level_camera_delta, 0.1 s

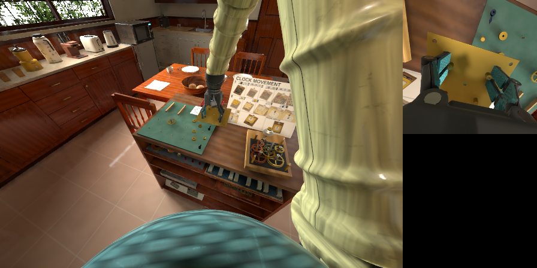R 61 467 595, 1 100 0, -94 1 33, 85. Base. Camera 606, 0 71 70, 100 0 0

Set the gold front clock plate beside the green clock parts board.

R459504534502500500485 B500500500
